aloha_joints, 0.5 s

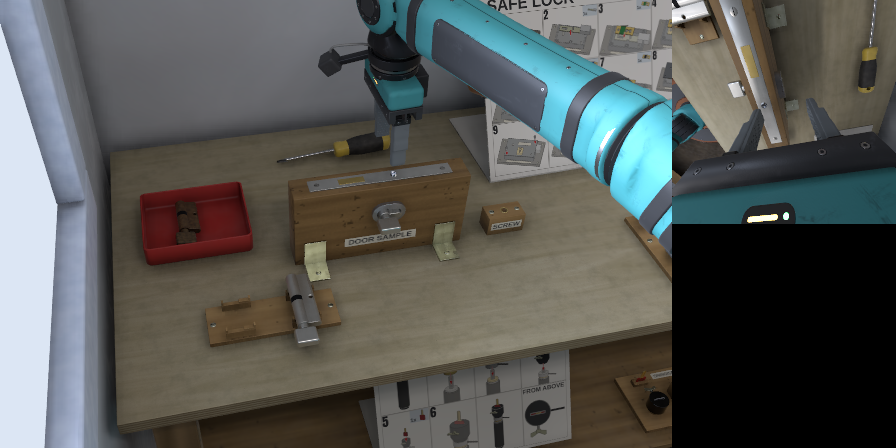R joints 26 9 83 -2 89 107, 675 -307 168, -1 -3 -100, 73 -69 1, 60. Base. Camera 307 473 800, 37 -64 -68, -86 -52 2
[0.454, 0.152, 1.441, -0.031, 1.546, 1.875, 0.55, 0.000, 0.000, 0.000]

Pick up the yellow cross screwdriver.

[0.474, 0.196, 1.384, -0.036, 1.484, 0.711, 0.55, 0.000, 0.000, 0.000]
